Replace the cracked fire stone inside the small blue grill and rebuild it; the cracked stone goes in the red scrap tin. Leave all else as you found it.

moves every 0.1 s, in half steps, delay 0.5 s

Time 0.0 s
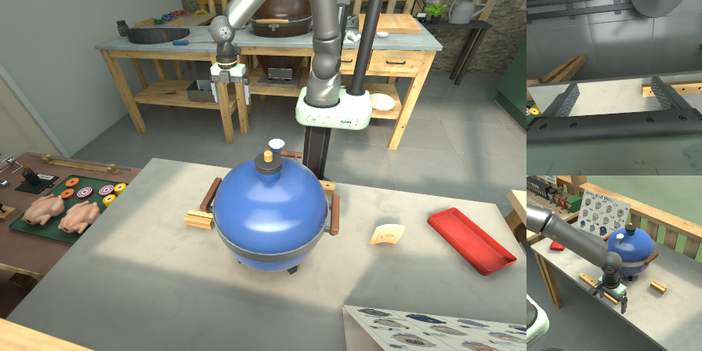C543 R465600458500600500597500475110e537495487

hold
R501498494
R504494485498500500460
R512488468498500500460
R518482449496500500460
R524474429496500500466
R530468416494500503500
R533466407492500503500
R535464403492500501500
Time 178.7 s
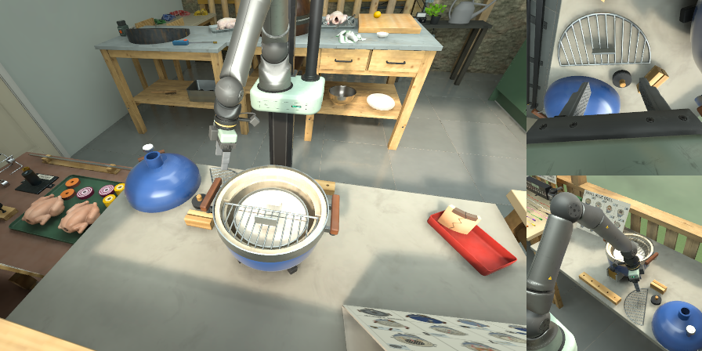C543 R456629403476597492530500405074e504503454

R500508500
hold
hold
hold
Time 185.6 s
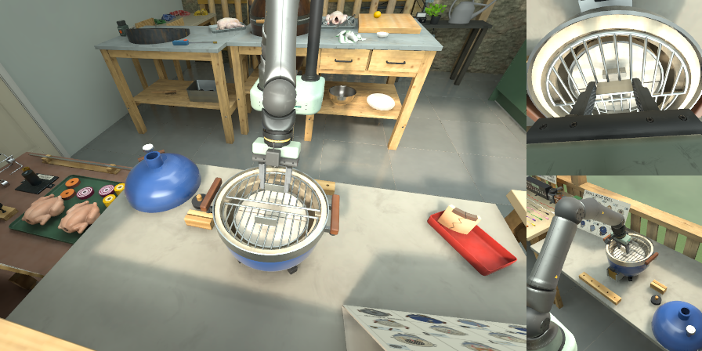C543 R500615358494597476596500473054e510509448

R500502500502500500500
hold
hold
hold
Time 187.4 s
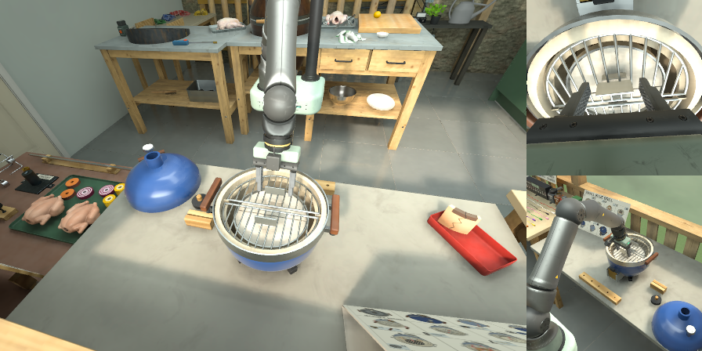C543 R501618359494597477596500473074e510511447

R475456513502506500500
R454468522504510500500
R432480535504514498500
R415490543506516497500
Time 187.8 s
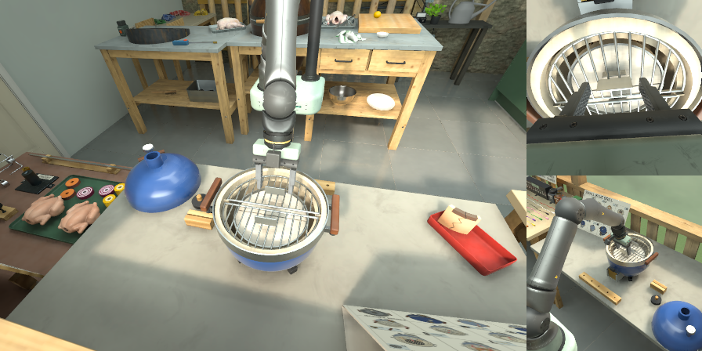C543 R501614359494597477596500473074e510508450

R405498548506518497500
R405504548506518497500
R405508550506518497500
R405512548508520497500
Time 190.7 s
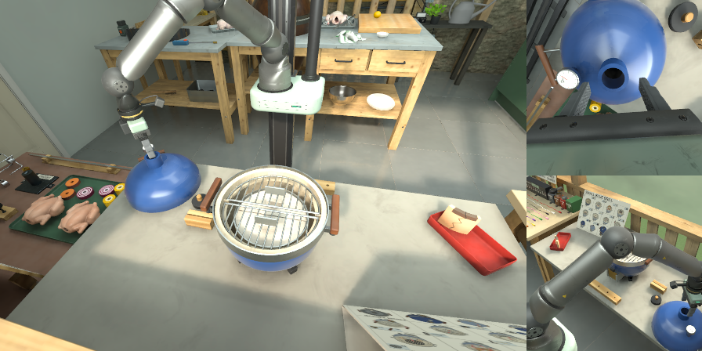C543 R396619412500600500553500415074e458516460

R500546500
R500542500
R500530500
R500518498
hold
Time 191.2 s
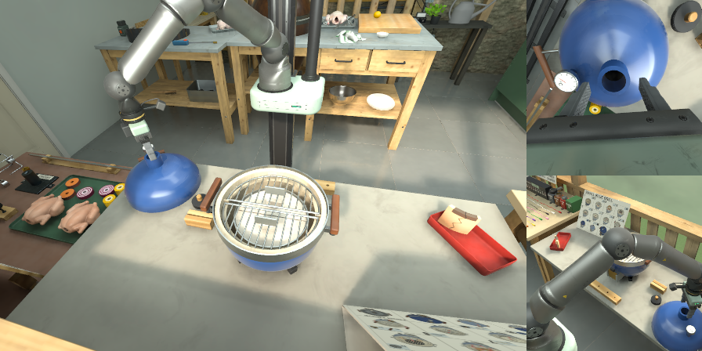C543 R396624413500600500553500415074e457519459

hold
R500500500500500500460
R500500500500500500460
R500500500500500500460
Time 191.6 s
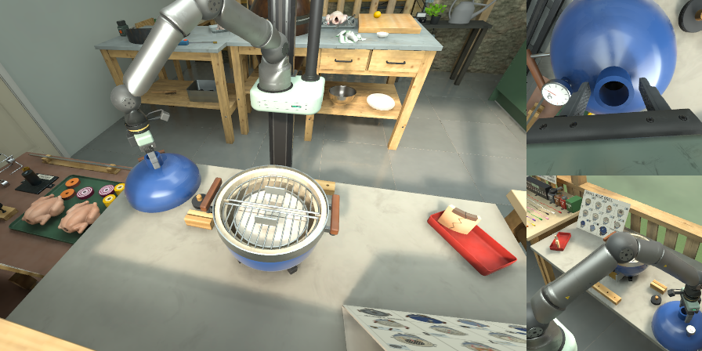C543 R396632413500600499552499415074e455522458

R500500500500500500490
R500500500500500500490
R500500500500500500490
hold
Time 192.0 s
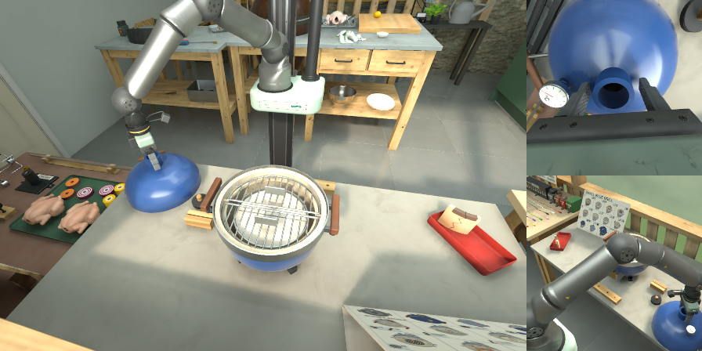C543 R396633413500600500552500415055e455522457

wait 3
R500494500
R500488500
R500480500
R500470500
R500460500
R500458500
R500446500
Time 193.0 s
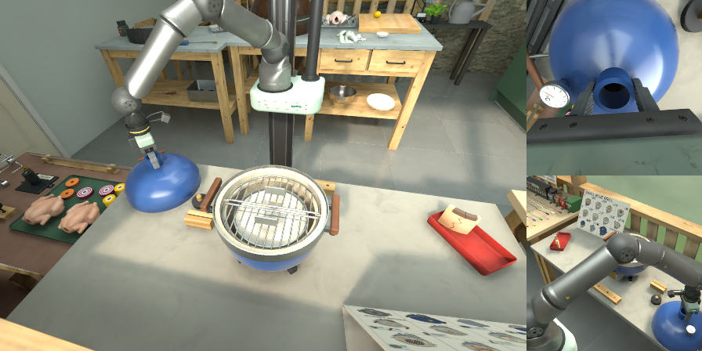C543 R396633413500600500552500415054e455522457

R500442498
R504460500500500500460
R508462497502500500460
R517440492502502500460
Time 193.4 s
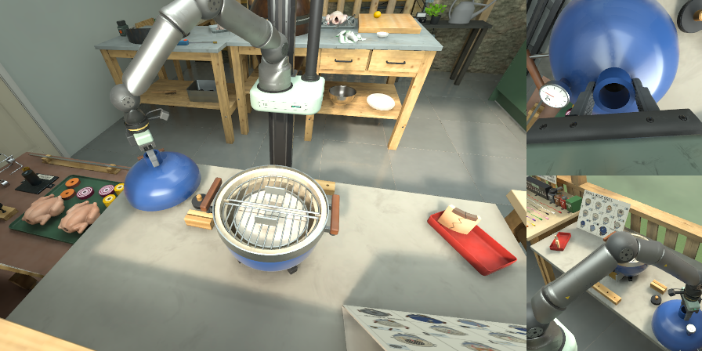C543 R396628413501600500552499415054e456520459

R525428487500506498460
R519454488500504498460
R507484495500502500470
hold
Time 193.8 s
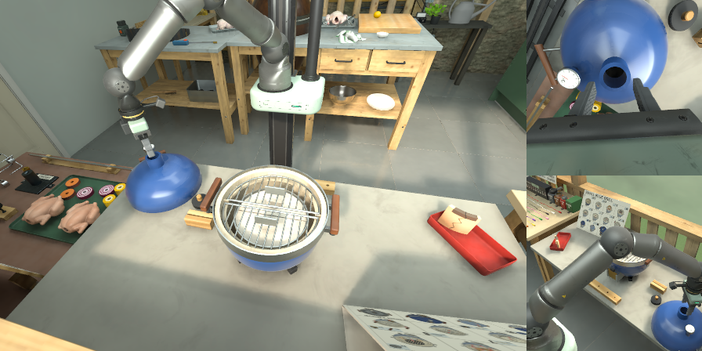C543 R396617412500600500552500415044e460514461

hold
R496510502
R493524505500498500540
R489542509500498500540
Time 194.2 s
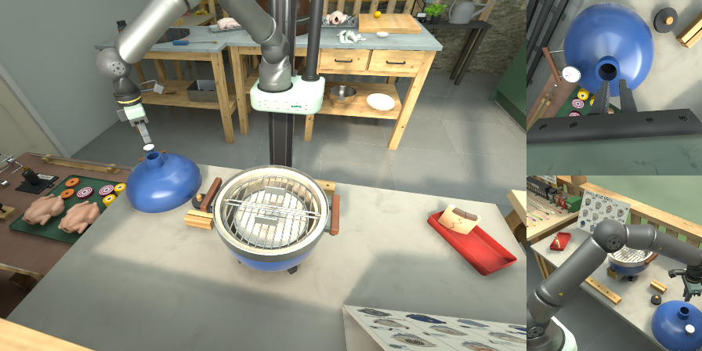C543 R400606410500600499550499413000e464510462

R487552512500498500540
R487544510502498500536
R491530505
R496514502500498500500
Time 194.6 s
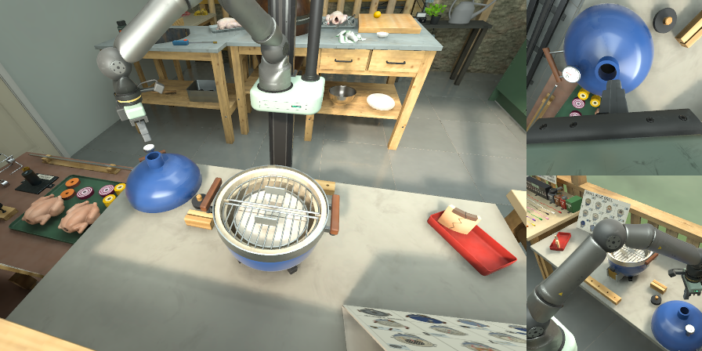C543 R399608410500600499550499413000e463511462

hold
hold
hold
hold
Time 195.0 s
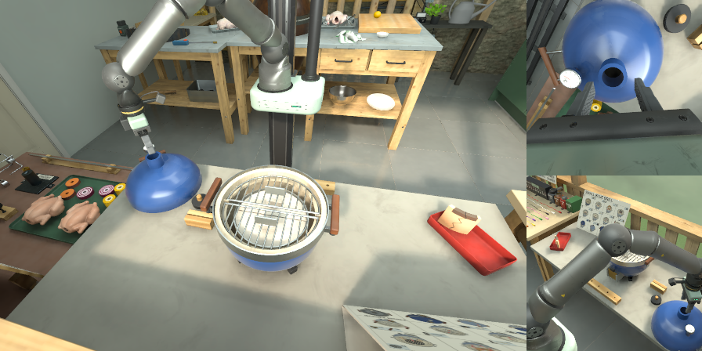C543 R397617412500600500551500414072e459515460

hold
R498498500
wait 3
R500510500
R502520500
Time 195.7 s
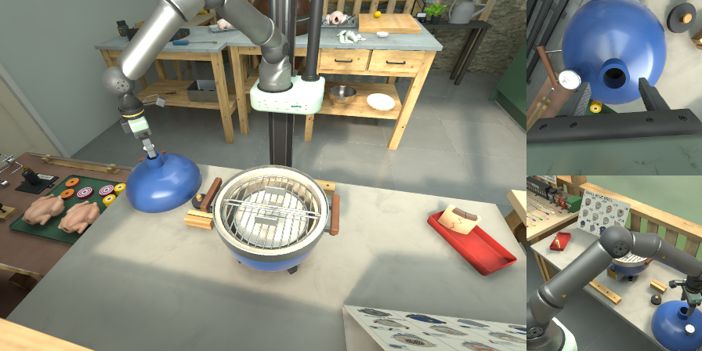C543 R397619413500600500552500415072e459515460

R502534500
R500542500
R500546500
R500542500
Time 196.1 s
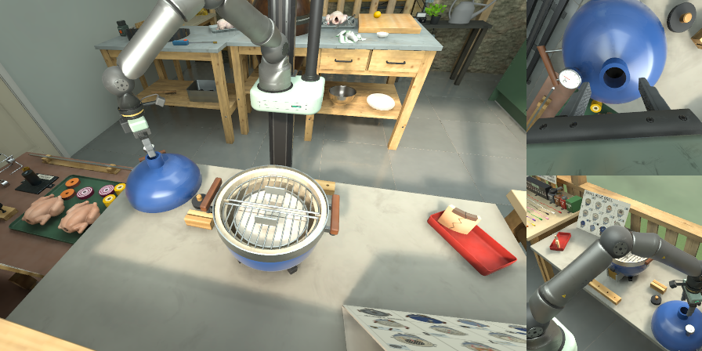C543 R396619413500600500552500415072e459516460

R500532500
R500520500
R500508500
hold
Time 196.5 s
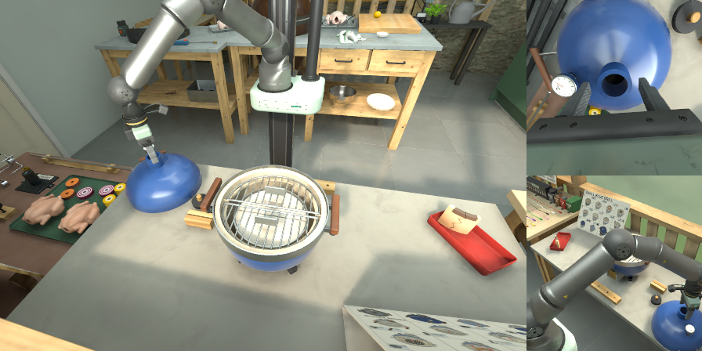C543 R396628413500600500552500415072e457520458

R500500500500500500460
R500500500500500500460
R500500500500500500460
R500500500500500500490
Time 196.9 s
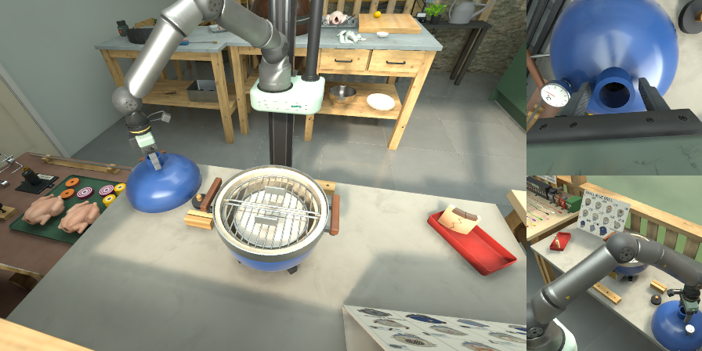C543 R396632413500600500552500415072e456522457

R500500500500500500490
R500500500500500500490
hold
hold
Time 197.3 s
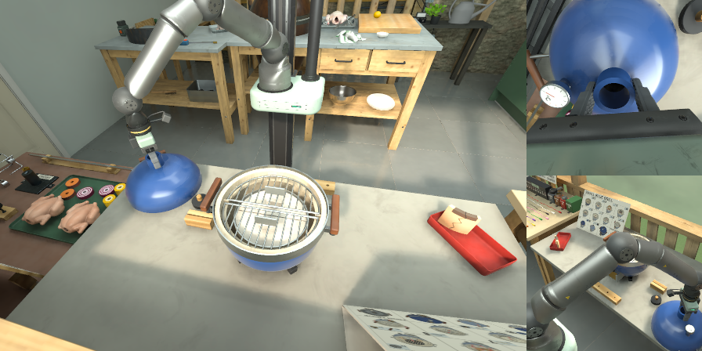C543 R396633413500600500552500415054e456522457

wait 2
R500494500
R500488500
R500480500
R500470500
R498460500
R498458500
R498446500
R502442500
R504438498
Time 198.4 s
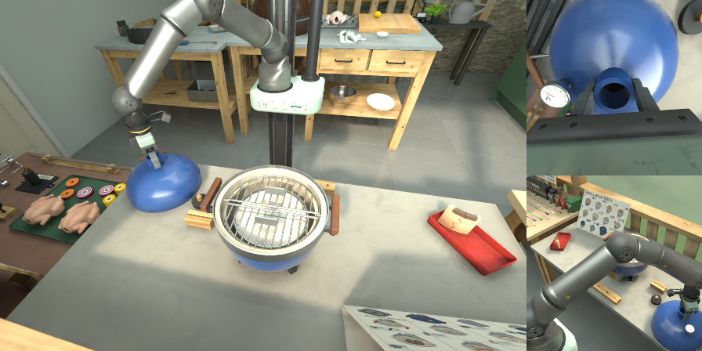C543 R397631413501600500552500415054e456521458

R507436495
R515424490500504502500
R525416487498506502500
R535416477498506500500
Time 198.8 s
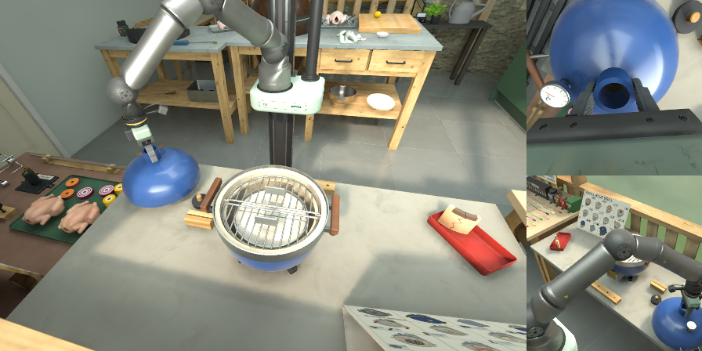C543 R397621413501600500552500415054e458517460

R543422472500508500500
R550428468500510500500
R556434465498512500500
R560440464498512500500
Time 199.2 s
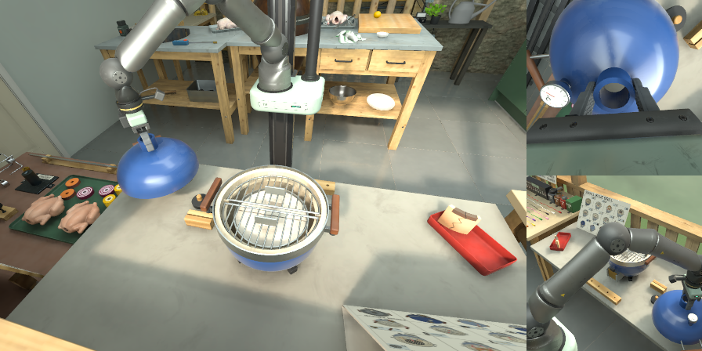C543 R400609410500600500550500413054e463510462

R562444462500512500500
R563448458500512500500
R563452458498512500500
R568456459498512500500
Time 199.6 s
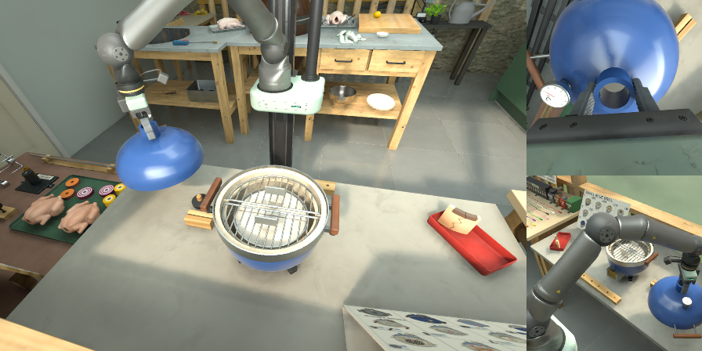C543 R410595403500600499542499409054e471504463

R569458459500514500500
R569462457500514498500
R569464455498514498500
R569468457498514500500
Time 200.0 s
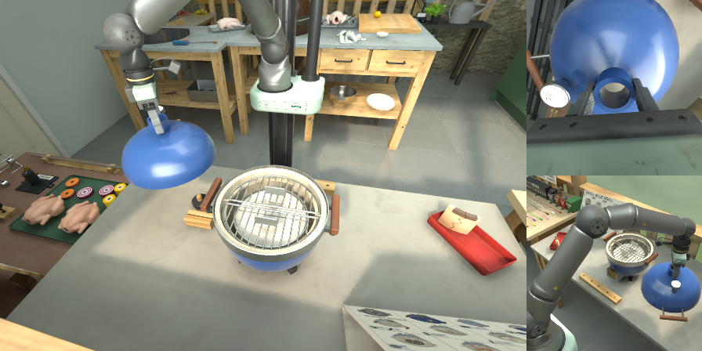C543 R424586394500600499532499405054e480501462

R571470457500514500500
R571472455500512500500
R571474455498512500500
R571474457498514500500
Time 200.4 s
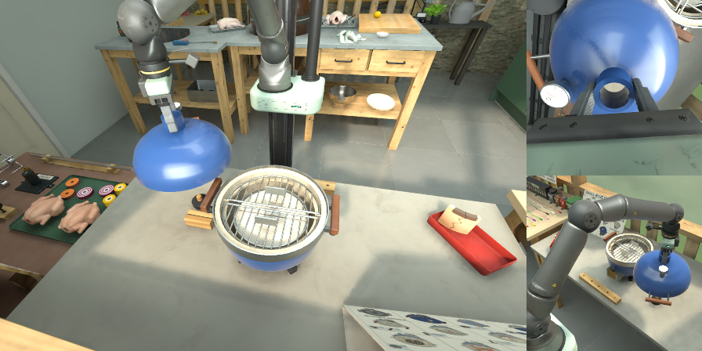C543 R439579385501600497520497402054e487500460

R573476457500514500500
R573480455500514500500
R573484455498514500500
R571486455496514500500
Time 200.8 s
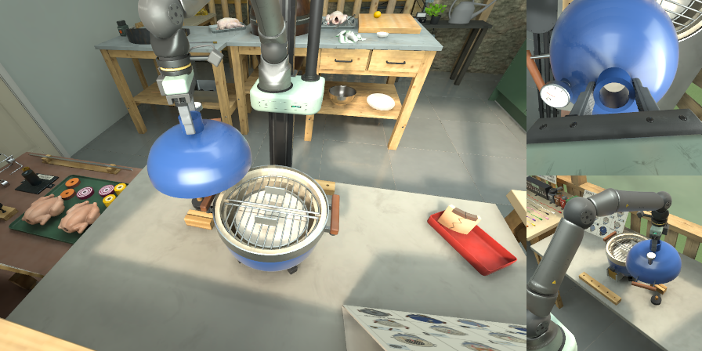C543 R455576374500600497508497400054e494502457

R571488457498514500500
R571492457500514498500
R571496457500514498500
R566502460498512500500
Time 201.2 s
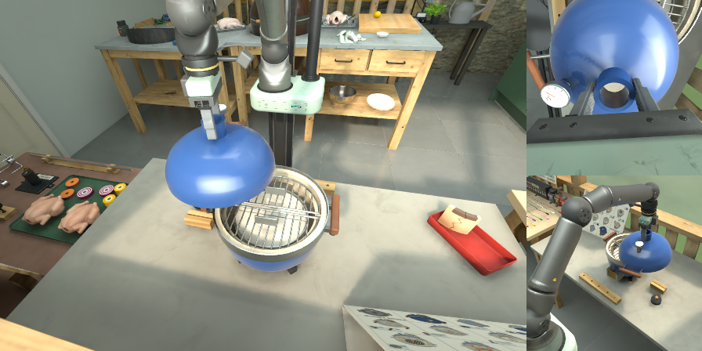C543 R473573363500600496493496400054e501506452

R558506465498510502500
R543510474500508500500
R530512482500506500500
R515510492
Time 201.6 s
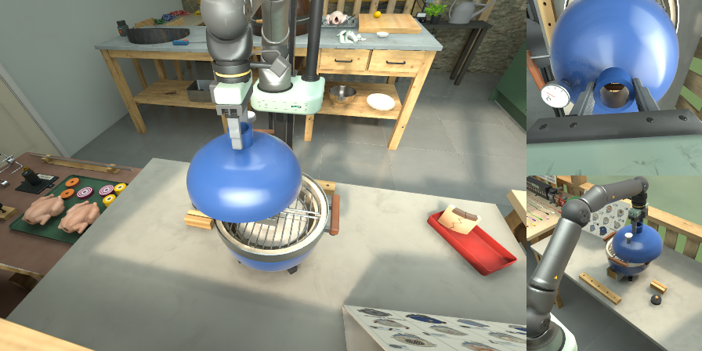C543 R486574354500600496482496402054e506513445

R506502499500500500500
R502494504
hold
hold
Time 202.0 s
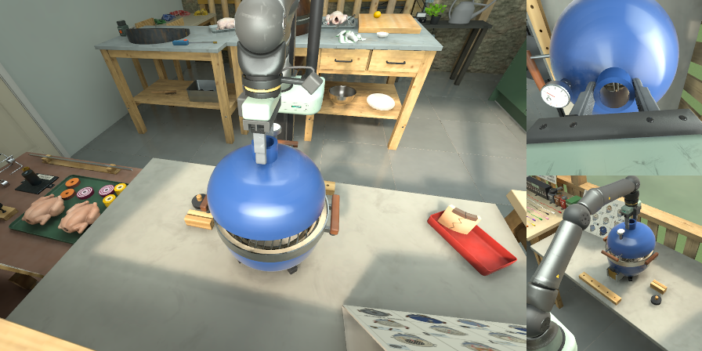C543 R497579347499600495475495403054e510520440

hold
hold
hold
R500486504
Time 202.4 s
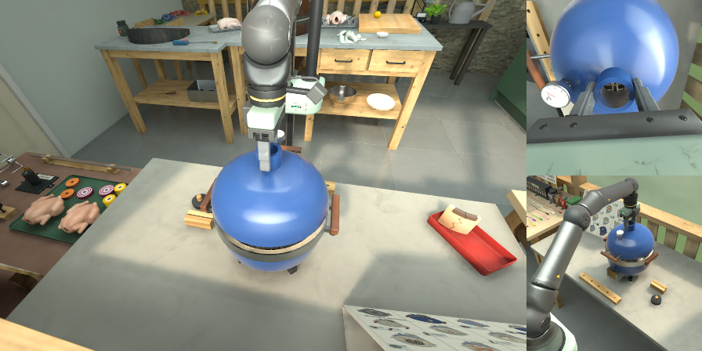C543 R497581347499600495475495403054e511521440

hold
hold
R500488504
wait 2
R499496504500502500500
R499504504
R500508504
R502506504
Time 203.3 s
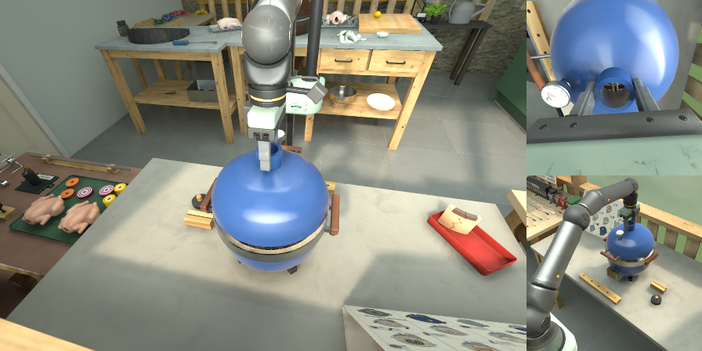C543 R498581347499600495475495403054e511521440

R503502506
R501496508
R501494508502500498500
R500494504504500498500
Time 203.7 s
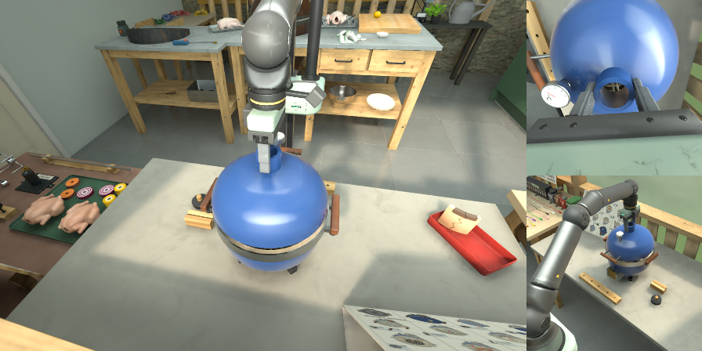C543 R497584347499600495474494404054e511520440

R500496502506500499500
R500498500506500499500
R500498500506500497500
R498498498506500497500
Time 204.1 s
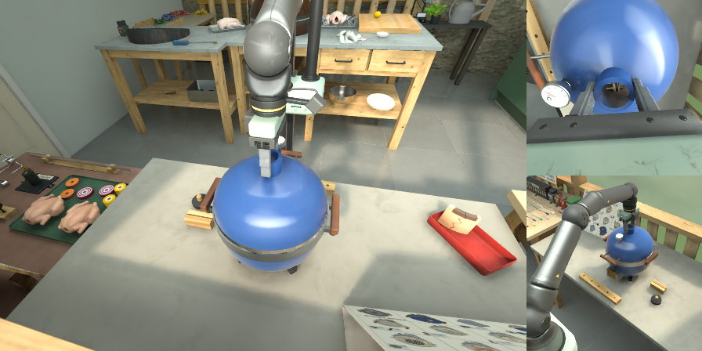C543 R498586348499600495474495404054e512520440

R500496500
hold
hold
R500502504500500500518
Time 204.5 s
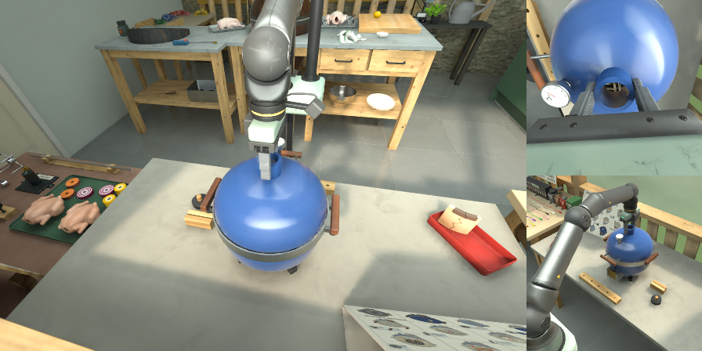C543 R497588347500600498474498403054e510524438

hold
hold
hold
R500498500
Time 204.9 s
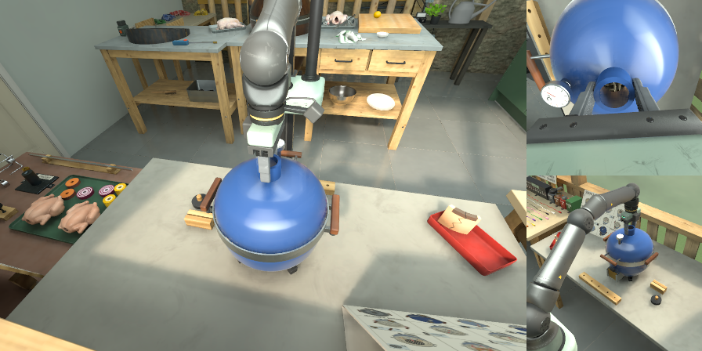C543 R497588347500600500474500403054e510526437

R500486500
R500468500
R500446502
R496438502500498500500
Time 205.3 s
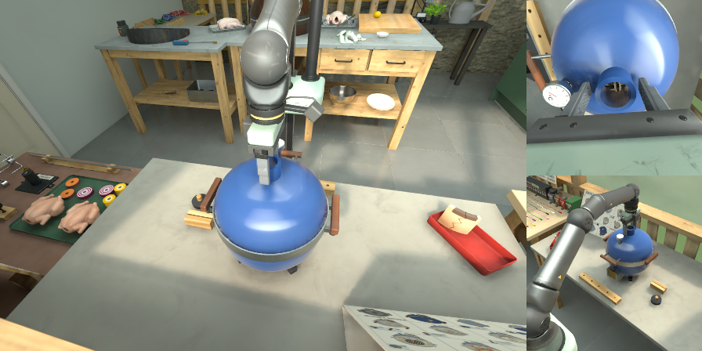C543 R497588347500600500474500403072e510526437

R489444507500494502500
R478460515500488502464
R465478523500480504500
R452496532503472506500
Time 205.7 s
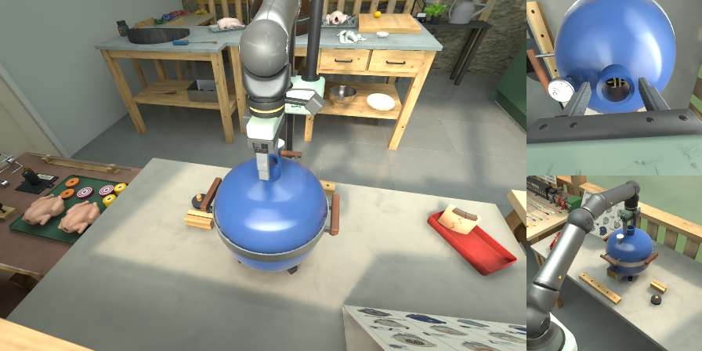C543 R497581347500600500474500403072e509525437

R444508537501466508500
R440518540501464508500
R440526540501464508500
R440532540499464508500
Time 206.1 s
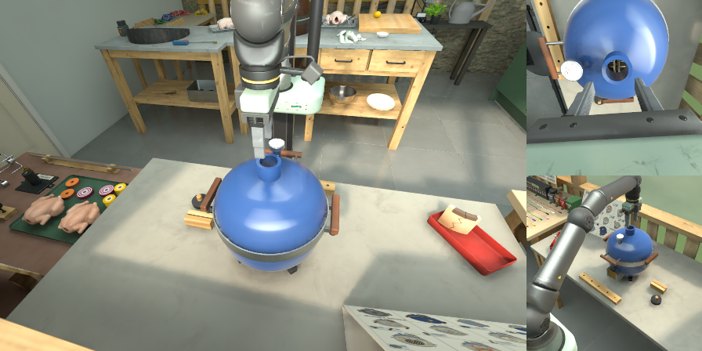C543 R493572350499600500483499401035e507521440

R438536540499464506500
R438540540499464506500
R438546538497462508500e489476524
R440548540497462508500
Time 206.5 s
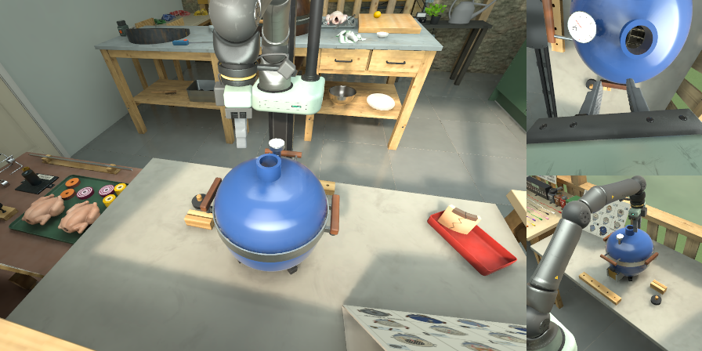C543 R480576359493600499510500400036e505511447

R440554538497464506500
R438562538497464506500
R440566538497464506500
R444572537495464507500
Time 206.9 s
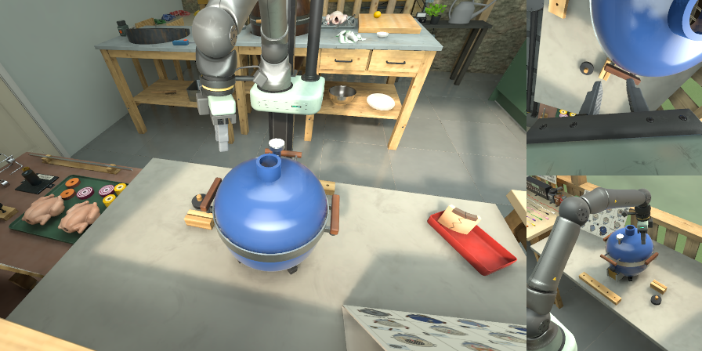C543 R466585367489599495538500407036e502504453

R444580535495466505500
R448586535495468505500
R451590530495470505500
R459594527496474502500
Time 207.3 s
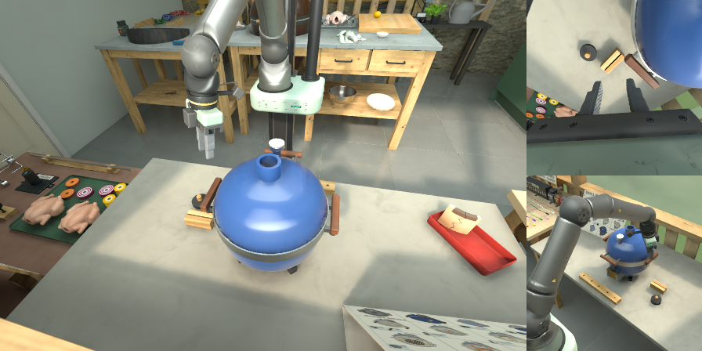C543 R453598376486598489562500421036e496502457

R466598522496480502500
R476594517496486502500
R487582510498490500500
R493564505
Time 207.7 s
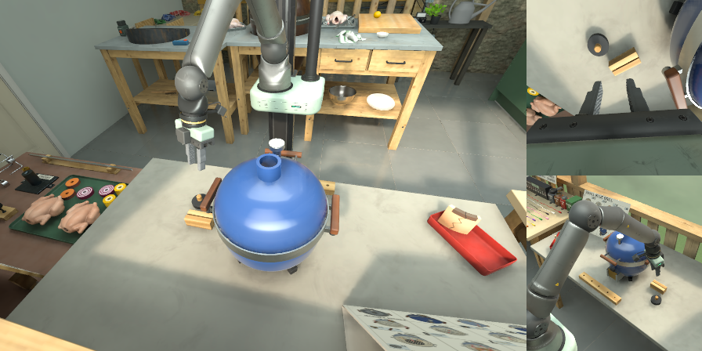C543 R441617383486597481580500439036e485505456

R496542502500498500500
R500520500
R500506500
hold
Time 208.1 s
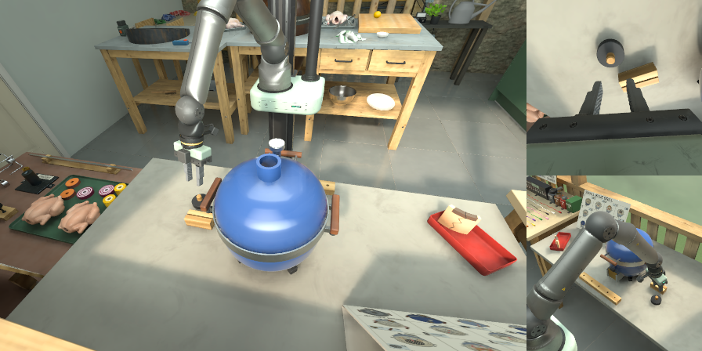C543 R436638387487597478586500450036e474514452

hold
hold
hold
R500500498
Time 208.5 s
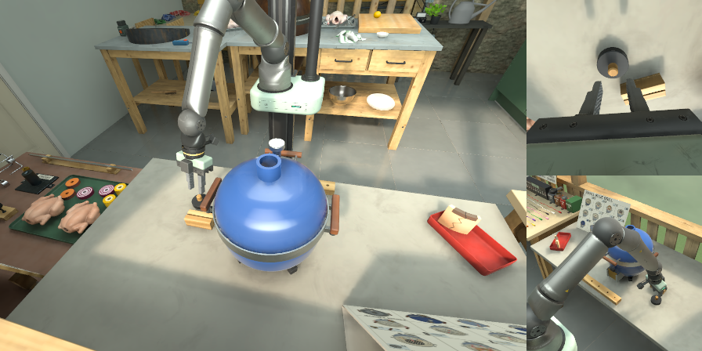C543 R435644387488597478587500450036e472517450

R500502498
R500502498
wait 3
R500510502
R499522504
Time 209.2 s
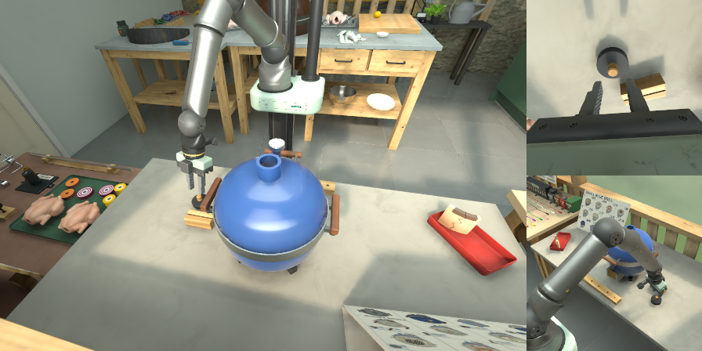C543 R435644387488597478587500450036e472518450

R498538502
R500546500
R500540502
R500524500
R500510500
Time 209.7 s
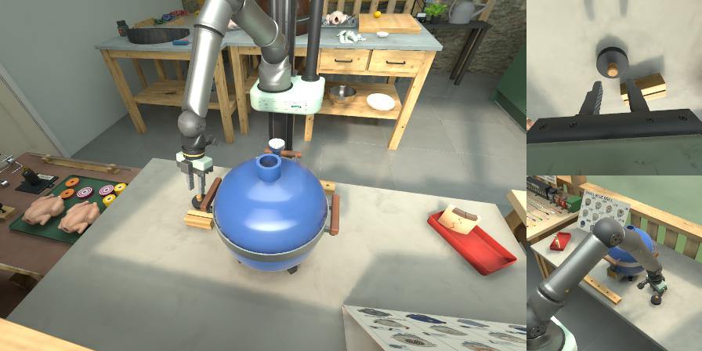C543 R435645387488597478587500450036e471519449

hold
hold
R500500500500500502464
hold
